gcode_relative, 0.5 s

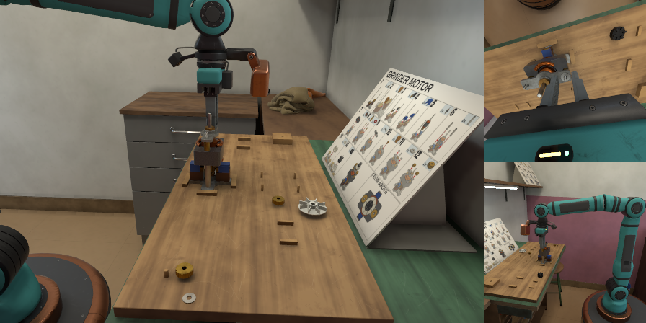R 560 220 154, 0 0 -100, -20 98 0, 25. Camera 807 -484 357, -22 90 -38, 97 25 2

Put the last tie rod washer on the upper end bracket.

G91 G1 X5.4 Y-22.0 Z53.2
